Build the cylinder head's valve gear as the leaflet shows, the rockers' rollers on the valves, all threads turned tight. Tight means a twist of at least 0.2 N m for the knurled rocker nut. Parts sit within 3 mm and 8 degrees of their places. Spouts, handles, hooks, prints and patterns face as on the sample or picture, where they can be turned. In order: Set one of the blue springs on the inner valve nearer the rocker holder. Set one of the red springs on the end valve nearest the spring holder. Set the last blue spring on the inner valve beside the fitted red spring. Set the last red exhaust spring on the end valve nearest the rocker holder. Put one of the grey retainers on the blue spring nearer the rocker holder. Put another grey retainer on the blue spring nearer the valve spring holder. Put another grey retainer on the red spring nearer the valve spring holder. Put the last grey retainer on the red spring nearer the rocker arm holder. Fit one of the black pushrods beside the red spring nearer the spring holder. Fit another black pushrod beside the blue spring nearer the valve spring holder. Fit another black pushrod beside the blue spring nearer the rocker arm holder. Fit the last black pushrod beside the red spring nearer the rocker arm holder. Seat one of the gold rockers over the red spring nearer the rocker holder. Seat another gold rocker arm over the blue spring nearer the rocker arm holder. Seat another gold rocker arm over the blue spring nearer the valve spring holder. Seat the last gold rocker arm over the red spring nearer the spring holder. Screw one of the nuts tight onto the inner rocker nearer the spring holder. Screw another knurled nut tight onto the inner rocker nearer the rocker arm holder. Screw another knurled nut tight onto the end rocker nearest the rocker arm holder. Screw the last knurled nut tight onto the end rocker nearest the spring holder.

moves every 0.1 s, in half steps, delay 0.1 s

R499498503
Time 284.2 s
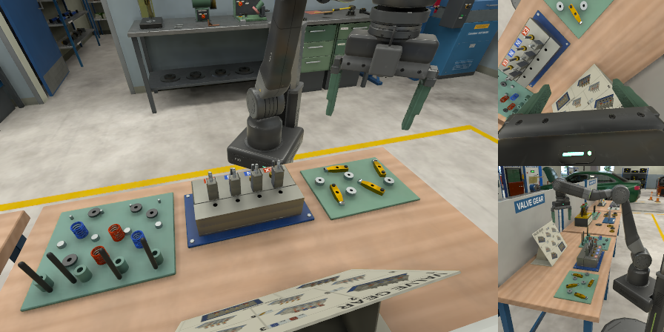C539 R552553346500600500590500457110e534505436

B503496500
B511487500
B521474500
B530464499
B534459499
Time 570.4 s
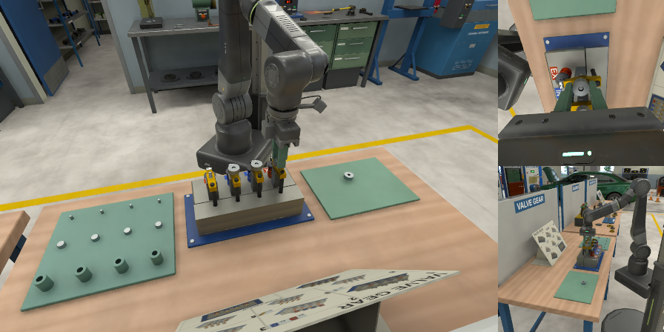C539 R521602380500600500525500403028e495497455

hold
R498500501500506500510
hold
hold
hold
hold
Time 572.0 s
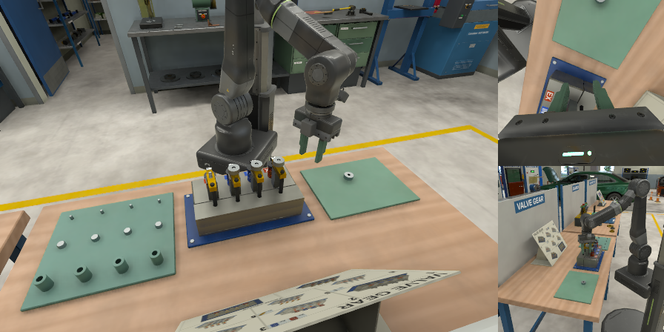C539 R547607390499600500572500431041e501497454

R607566545501426497500
R605566546499426498500
R602564543499430498500
R594560540501436497500
R569552529502450499500
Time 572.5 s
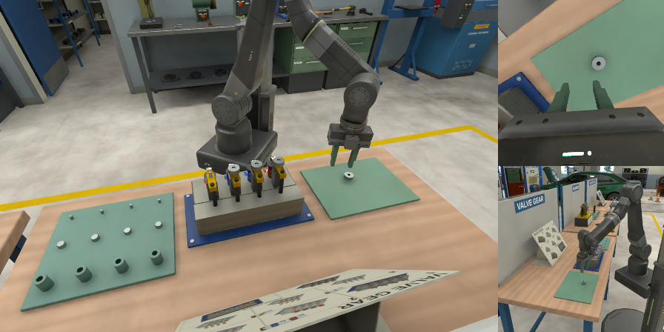C539 R575624402499600499600501490041e522503449

R542542518502468499500
R519524507501486497500
hold
hold
hold
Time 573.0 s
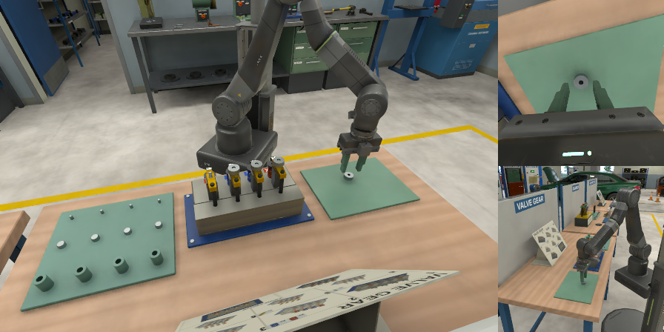C539 R584632405500600500599500510041e532508447

R497518499
R497534499
R498534501
R498524501
R498512501
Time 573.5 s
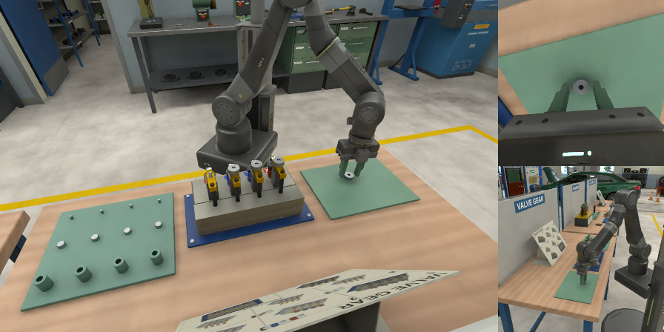C539 R584638405500600500599500510041e535510445

hold
hold
R497500499500500500485
hold
hold
R498498501
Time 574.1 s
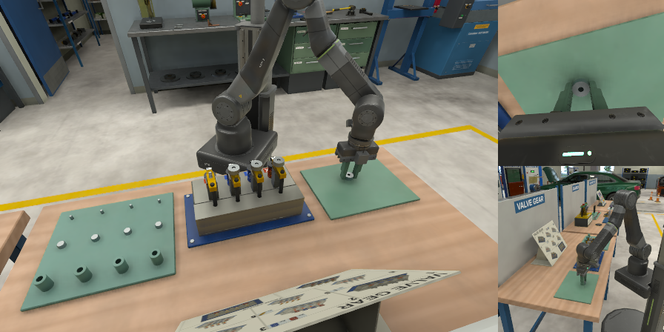C539 R584639405500600500599500510029e537511445

hold
R498498501500500500497
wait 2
R487472495500492500500
R472444491500480500500
R441428482499458498500
R414424472500438500500
R400422465500428500500
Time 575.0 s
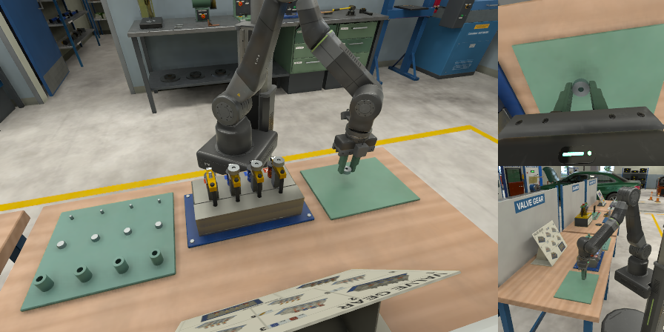C539 R580631404500600500598500521029e527506447

R397422464500424500500
R395422465498424501500
R395424465499424503500
R397424464499424503500
R396426463500424500500
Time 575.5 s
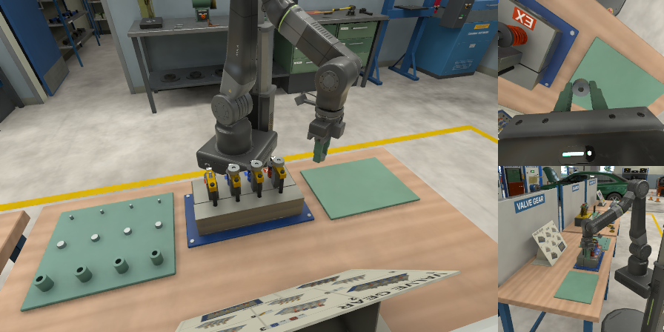C539 R550609394501600500558500581029e503498454

R394438463500424500500
R393454464499422503500
R394476463499422503500
R394492463499422503500
R392500462500422500500
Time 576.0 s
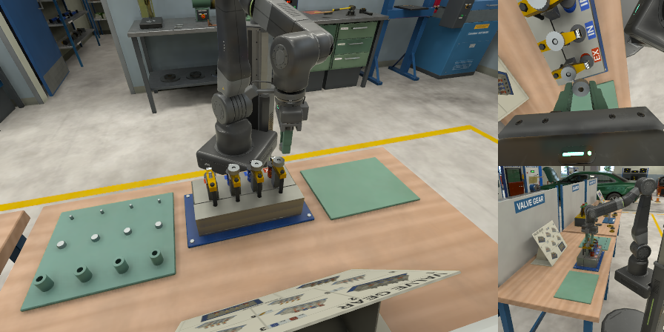C539 R523595384501600500491500600029e491496461

R392500462500422500500
R392500462499422503500
R394500463499422503500
R397500464498424501500
R405504467498430501500
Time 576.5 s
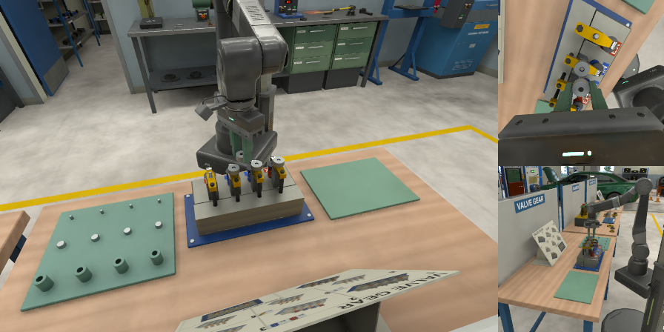C539 R495595375501600501427500569029e489496458

R424510474499444503500
R447516481501462502500
R473512490500480500500
hold
hold
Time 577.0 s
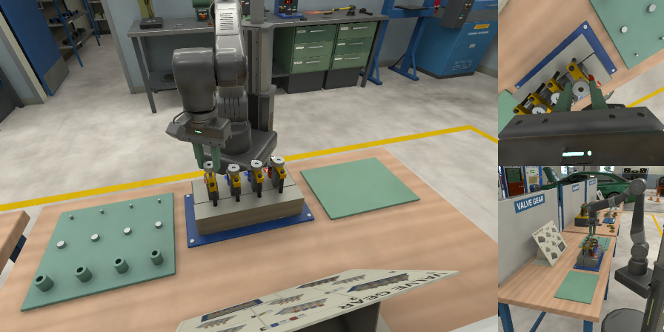C539 R478597369501600501405500532029e487497450

hold
hold
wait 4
R501502502500498500500
R501504502500492500500
R501506502500484500500
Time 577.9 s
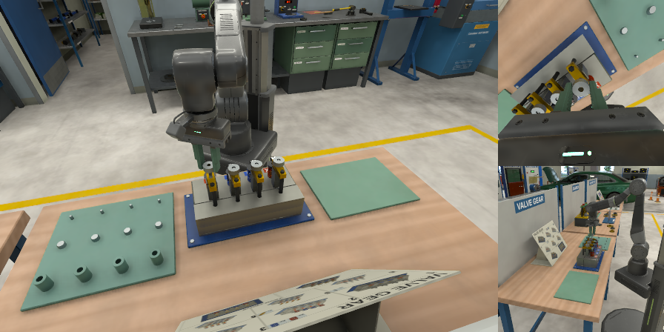C539 R478598369500600500405500530029e488497450

R500506500500478500500
R500508500500476500500
R501508502500474500500
R499508503500480500500
R499508503
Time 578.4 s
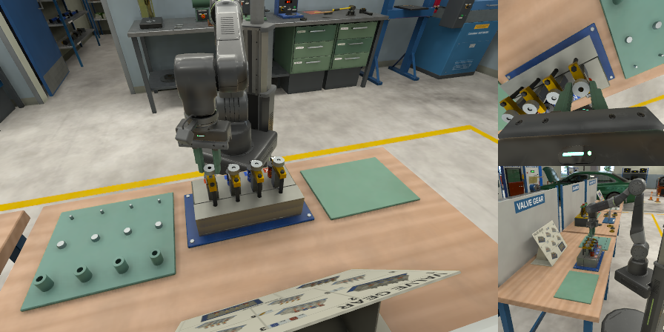C539 R478600369500600501401500511029e488497449

R501506502
R500502500
hold
hold
R501498502498550501500
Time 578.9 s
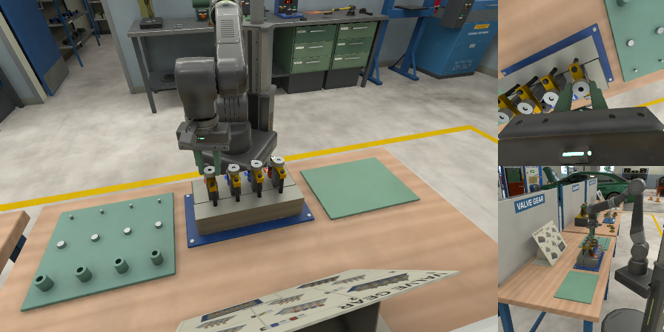C539 R478601369500600501400500507029e488497448

R501498502498600501500
R501498502500618500500
R501498502500620500500
R501498502500622500500
R501498502500622500500
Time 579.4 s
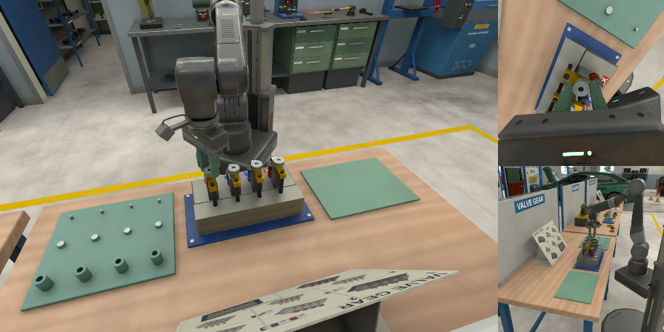C539 R478601369500600500436500576029e488497449

R501498502500622500500
R501498502500622500500
R501498502499622498500
R501498502500622500500
R501498502500622500500
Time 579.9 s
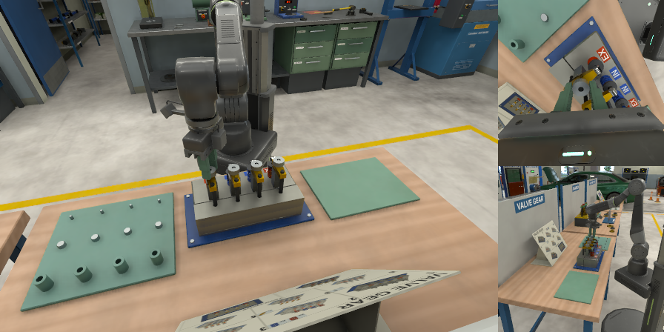C539 R478601369500600500541500591029e488497449

R501500502500620500500
R501500502500620500500
R501500502500622500500
R501500502500622500500
R501500502500622500500
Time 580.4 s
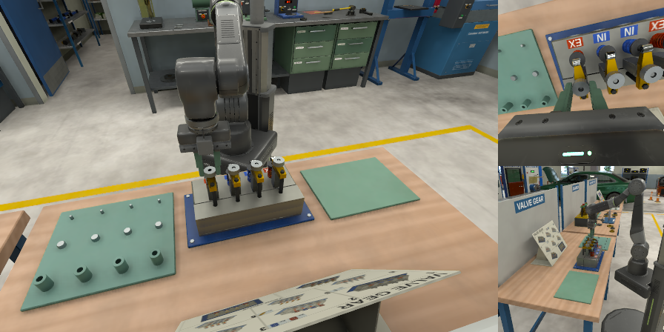C539 R478601369500600500600500502029e488497449

R501500502500622500500
R501500502500622500500
R501500502500620500500
R501500502500620500500
R501500502500622500500
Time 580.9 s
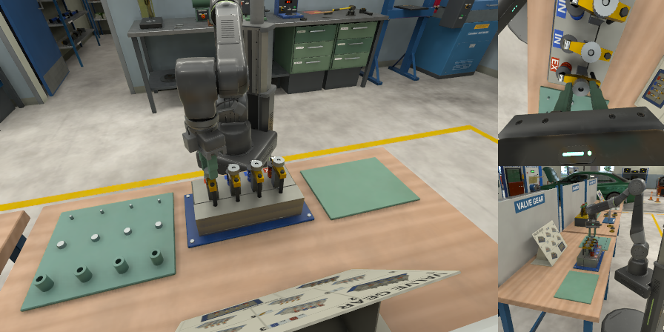C539 R477601369500600500546500411029e488497449

R501500502500622500500
R501500502500622500500
R501500502500622500500
R501500502500622500500
R501500502500616500508
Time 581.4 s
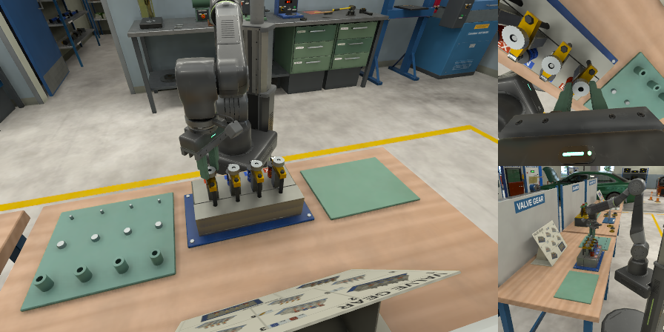C539 R477601369500600500439500420029e488497449

R501500502500586500500
R501500502500552500500
R501500502500524500500
hold
hold
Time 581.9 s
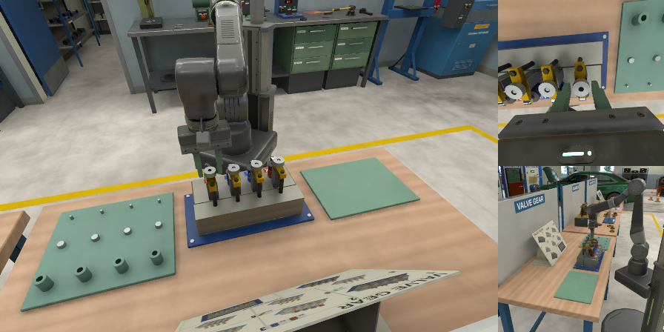C539 R478602369500600500403500475036e488497448

hold
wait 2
R498496501500450500500
R498496501500400500500
R500498500500380500500
R501500502500380500500
